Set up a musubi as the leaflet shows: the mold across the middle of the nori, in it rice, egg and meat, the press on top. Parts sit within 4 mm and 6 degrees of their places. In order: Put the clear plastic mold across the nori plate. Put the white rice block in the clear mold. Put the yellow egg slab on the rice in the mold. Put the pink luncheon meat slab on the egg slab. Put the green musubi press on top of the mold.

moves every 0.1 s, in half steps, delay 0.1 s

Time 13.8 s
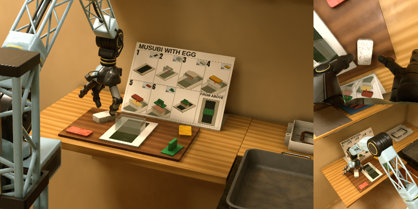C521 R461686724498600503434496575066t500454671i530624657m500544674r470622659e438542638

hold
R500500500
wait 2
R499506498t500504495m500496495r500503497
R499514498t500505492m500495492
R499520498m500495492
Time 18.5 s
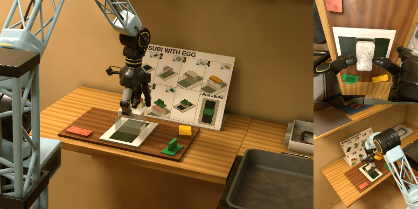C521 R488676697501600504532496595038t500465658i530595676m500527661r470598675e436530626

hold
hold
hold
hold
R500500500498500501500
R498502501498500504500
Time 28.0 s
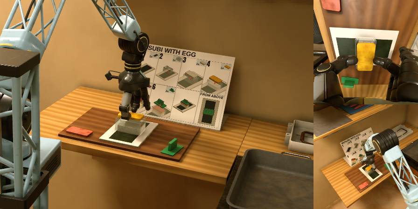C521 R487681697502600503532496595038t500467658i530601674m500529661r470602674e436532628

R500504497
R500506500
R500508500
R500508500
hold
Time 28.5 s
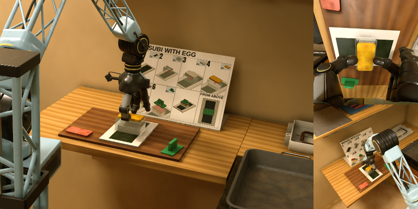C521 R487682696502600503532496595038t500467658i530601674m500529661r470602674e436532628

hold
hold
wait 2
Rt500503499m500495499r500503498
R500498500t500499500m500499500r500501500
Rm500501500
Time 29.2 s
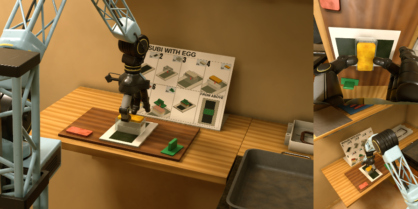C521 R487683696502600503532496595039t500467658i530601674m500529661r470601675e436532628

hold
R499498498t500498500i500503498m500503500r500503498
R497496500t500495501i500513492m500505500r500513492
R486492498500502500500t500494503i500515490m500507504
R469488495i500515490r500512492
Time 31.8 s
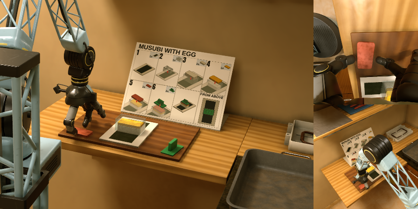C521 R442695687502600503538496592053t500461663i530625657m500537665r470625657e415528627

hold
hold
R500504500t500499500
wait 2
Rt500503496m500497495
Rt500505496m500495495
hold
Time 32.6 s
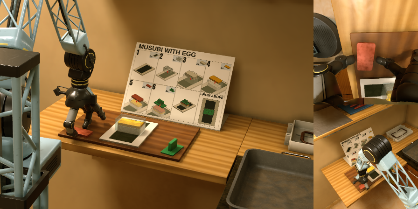C521 R442696687501600503538496592052t500461661i530625657m500537664r470625657e415529629

Rm500496499
Rm500495500
Rm500495500
Rt500502501m500495500
Rt500504501m500495500
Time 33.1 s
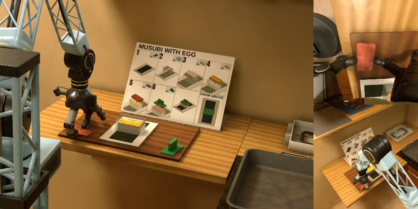C521 R442696687502600504538496592040t500466657i530625657m500529660r470625657e415529629

Rt500503500i500499501m500498499r500499501
Rt500505499i500495504m500495498r500495504
R500500500i500493506r500493506
R500496500i500493506r500493506
R506488501t500505498i500492506m500494497r500492506
R517478503i500492506m500493497r500492506
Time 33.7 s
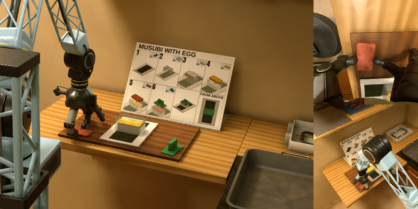C521 R442696687502600504538496592039t500467658i530619662m500529661r470619662e415529628

R535458507500498500500t500506498i500492506m500492497r500492506
R558430512i500492505m500491496r500492505e513476466
R583414517500496500500i500492505r500492505e522474462
R606414520500496500500i500493504r500493504e535482470
R617436522498494501500t500506497i500492504r500493504
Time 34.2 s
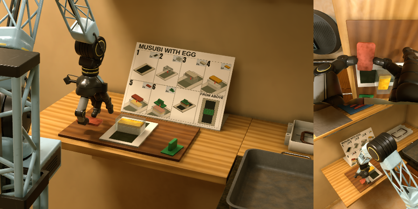C521 R453683689502600504537496593038t500467658i530607670m500529660r470607670e418524622

R618460524
R610486522500496500500i500494503r500495503
R594506518499496498500i500494503r500496502
R571522513499496498500
R547532511
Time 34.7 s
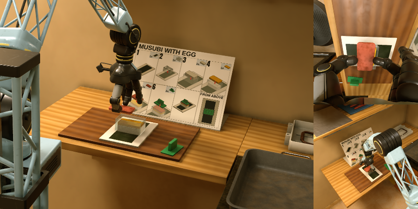C521 R481674695501600503532497595039t500467658i530598675m500529660r470599675e431527623

R523530505
R508522501m500491497r500498500
R501512502
hold
hold
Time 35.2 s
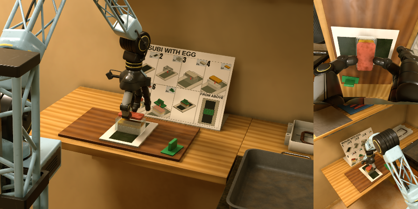C521 R488680696501600503531497595039t500467658i530595676m500529661r470595676e436532627

hold
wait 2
R497502500
R497504500501500502500
R497506500
R500506500
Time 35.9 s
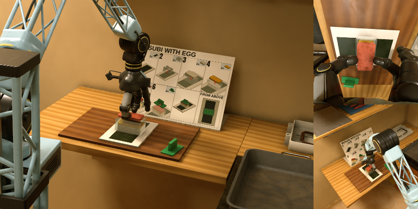C521 R487681696501600503531497595039t500467658i530595676m500529661r470595676e436532627

R500508500
R500506500
R502504499
hold
R500500500
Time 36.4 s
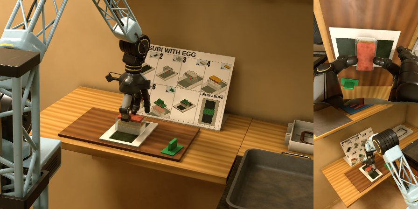C521 R487683696501600503532497595039t500467658i530595676m500529661r470595676e437532628

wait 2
R500498500t500503499m500495498
Rt500501500m500499500
Rt500499500m500501500
R500498500
Rt500498500m500502500
R502496499500498500500t500496500i500512494m500504500r500512494
R505492494500494500500t500497500i500517491r500517491
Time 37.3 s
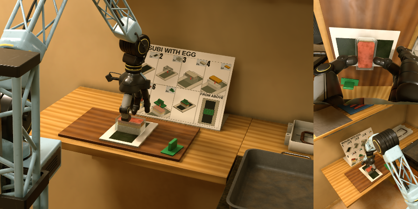C521 R487682696501600504532496595040t500467658i530595676m500530661r470595676e437532628

R513484488500486500500i500521487m500503499r500521488
R527480476500472500500i500516489m500501499r500518488
R542482465500458500500i500513490r500512490
R555488453500442500500i500509493r500507494
R565494443498432501500i500506495r500504496
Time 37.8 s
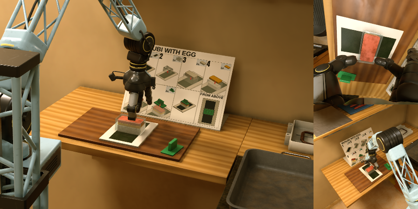C521 R492679692500600504513496599046t500464658i530619662m500534660r470621661e442530623

R570500440498428501500
R572500439501426502500r500504496
R570500440501426502500r500505496
R570498440500426500500e559500455
R568504444500430500500r500504497e554504462
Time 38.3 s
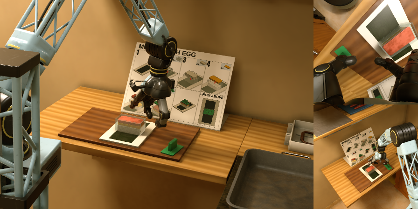C521 R510678677498600503450496587046t500464658i530624658m500534660r470622660e459528611

R562510449500436500500r500501499
R549522458500450500500
R535528470500464500500r500499501
R518526484500480500500r500501499
R510516493500490500500
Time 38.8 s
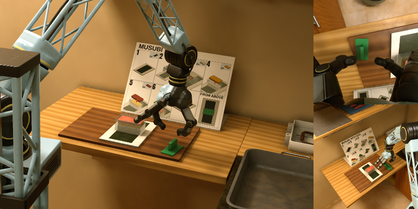C521 R524682665496600502414496551046t500464658i530624658m500534660r470624658e472531603

R502508496r500501499
hold
hold
Rr500502498
hold
hold
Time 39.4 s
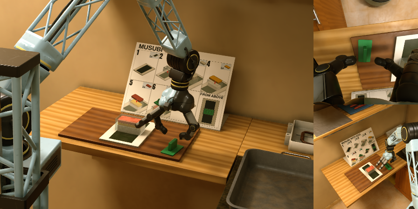C521 R525684664496600502412496547046t500464658i530624658m500534660r470623659e474532603

R501508502t500502500m500496500r500502498
R501518502t500506500m500493500
R501526502t500509500m500495500r500502498
R503526500t500507500m500495500
R500526500m500495500
R500526500t500503500
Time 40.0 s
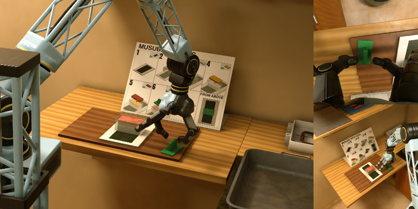C521 R525688664496600502412496547035t500470658i530624658m500528660r470622659e476535605

R500520500
R500514500t500499499m500498499r500502498
R500508500t500501498i500498501m500495498r500499500
Rt500501500i500501499m500500501r500503497
Rt500501500i500501499m500498500r500503497
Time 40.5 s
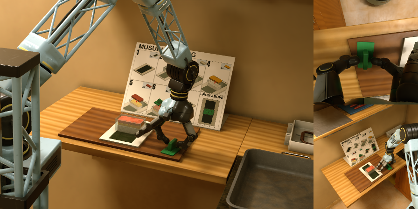C521 R526693664496600502412496547027t500472658i530623659m500523659r470621661e478537606

Rt500501501m500502501r500503497
Ri500505496r500503497
Rt500501500r500503497
Ri500503497r500503497
Ri500501499r500503497
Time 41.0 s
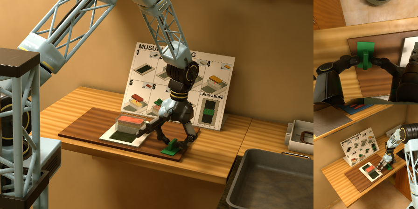C521 R526693664496600502412496547026t500474658i530624658m500523660r470618663e478537606

Rt500502500m500498500r500508493
Rt500505500m500495500
Rt500505500r500508493
Rt500504500m500495500
Rt500504500m500495500
Rm500495500
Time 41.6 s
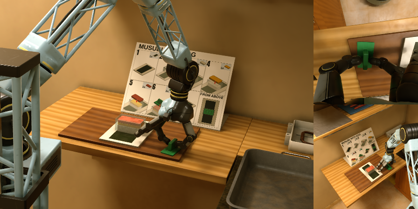C521 R526693664496600502412496547016t500478658i530625657m500518660r470621660e478537606

Rt500504500m500495500
Rt500504500m500495500
Rt500500499m500498499
Rt500501498i500496503m500496497r500501499
Rt500503497i500493506m500493495r500497503
Ri500493506r500493506
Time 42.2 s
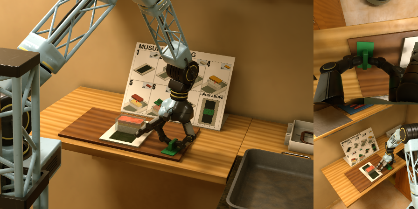C521 R526693664496600502412496547009t500481658i530623658m500514660r470621661e478537606

Rt500505498i500492506m500493497r500491507
R500496500i500492506r500492506
R500492500i500492506r500494505
R498484501500502500500i500492505r500496503
R495476503500506500500i500492505r500497502
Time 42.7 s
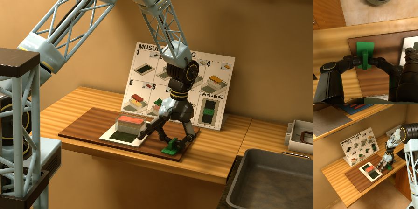C521 R526693664496600502412496547008t500482658i530612667m500513660r470611668e477537606

R484458512500516500500i500492505
R472442523500528500500i500492505
R456438534500544500500i500492504r500499500
R443444548500558500500
R435464554500568500500r500497502
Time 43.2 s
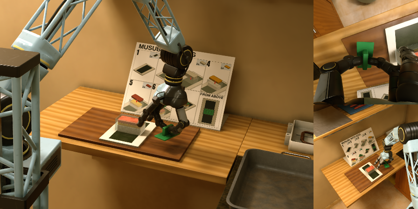C521 R519680670497600503427496568008t500482658i530599675m500513660r470607671e469530606

R430480557500572500500i500496501r500494503
R429494558500574500500
R428498561500574500500i500498501r500497501
R430500560499574498500r500497502
R432500559499572498500r500496502
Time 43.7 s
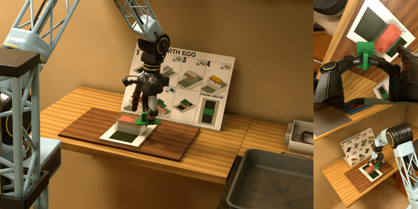C521 R501677685499600504483496599008t500482658i530595676m500513660r470601673e451527615

R438500551500562500500e433508541
R449500542500552500500r500498500
R465500527500536500500r500498500
R477502516500522500500r500498501
R490506507500510500500
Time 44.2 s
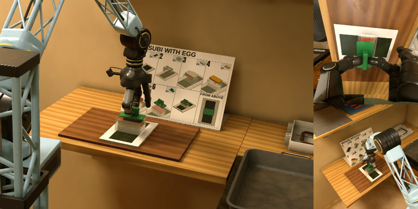C521 R488677696502600503530496595008t500482658i530595676m500513660r470596675e436530625

R497508502
hold
hold
hold
hold
hold
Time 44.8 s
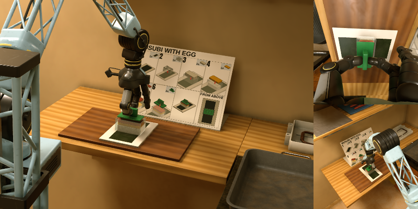C521 R487678696502600503532496595008t500482658i530595676m500513660r470595676e435530626

R500500503503500500500
R501502504506500501500
R501506502
R500508500
R498512501
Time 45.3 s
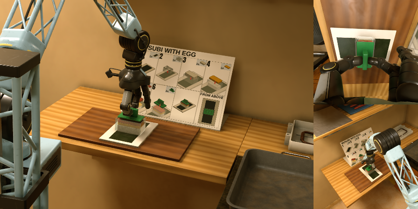C521 R487679697501600506532494594008t500482658i530595676m500513660r470595677e436530626

R498512501
R500508500
hold
hold
hold
hold
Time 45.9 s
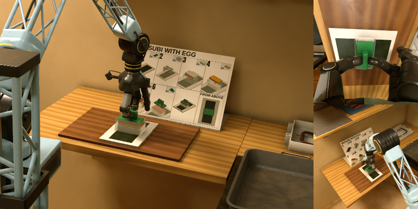C521 R487681697501600506532494594008t500482658i530595676m500513660r470595677e436531627

Rt500502499m500496498
R500502500t500499500m500499500
Rm500501500
R499498498t500499500
R499488498t500499500m500501500
R500474500t500498500m500501500
R501452502t500495500i500502499m500506500r500502499
R500434500t500491500i500515492m500511500r500515491
R495424489t500490500i500520489m500512500r500522487
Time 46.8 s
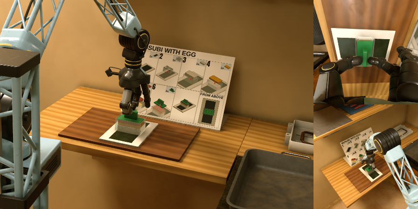C521 R487676697501600506532494594014t500479658i530595676m500516660r470595676e435529624

R490422483t500488501i500522486m500512500r500523485
R487428475t500489503i500516489m500511501r500516489
R486438473t500492502i500511491m500509501r500509493
R488456479r500505496
R490470485t500498500r500502498
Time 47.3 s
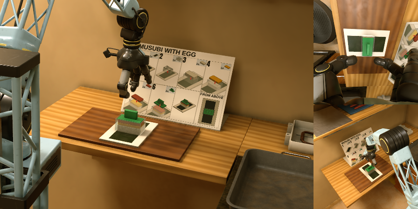C521 R485657692501600506532493594045t500464660i530621660m500533661r470622659e430519612

R495486493i500502498r500501499
Rr500501499
Rr500503497
Rr500503497
hold
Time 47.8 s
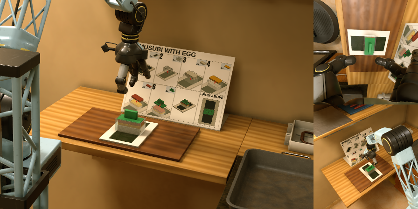C521 R483653690501600506532494594050t500462660i530624657m500536661r470623659e429517609

Rr500503497
hold
hold
hold
hold
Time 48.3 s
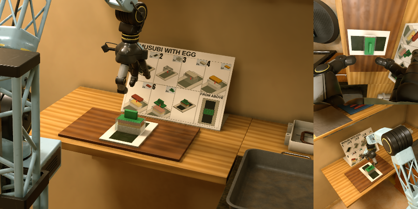C521 R483653690501600506532494594050t500462660i530625657m500536661r470622659e429517609

hold
hold
hold
hold
hold
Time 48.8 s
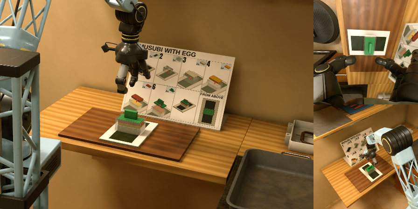C521 R483653690501600506532494594050t500462660i530625657m500536661r470622659e429517609

done
